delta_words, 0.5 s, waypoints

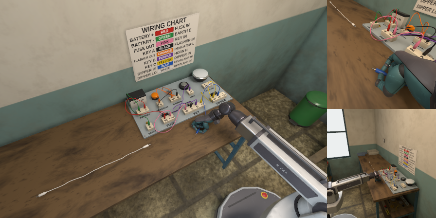R 182 847 531, -16 91 -38, -83 8 54, 0, tips 19 37 103, 19 58 102, 7 32 72, -8 28 66, -17 31 58. Base. Camera 841, -2 76 65, 100 3 0

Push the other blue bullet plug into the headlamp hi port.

R right 2 up 20 away 2 tipaway 2 tipright 1t499504498i501495497m500500498r500500496l500500499
